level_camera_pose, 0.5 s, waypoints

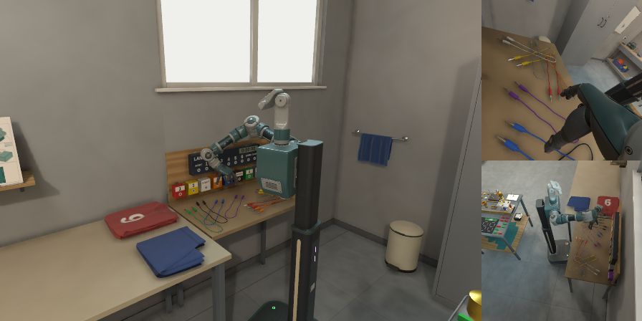R -88 594 1659, 1 99 17, 100 -1 -3, 96, tips 15 -11 123, 24 102 125, 6 105 125, -10 40 66, -21 39 60. Base. Camera 1556, 0 26 96, 100 0 0
R478648665501599517600499497096t500500500i500500500m500500500r500500500l500500500 B500500500

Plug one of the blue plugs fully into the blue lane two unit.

R471671673501599517600499497055t500525501i500476500m500476500
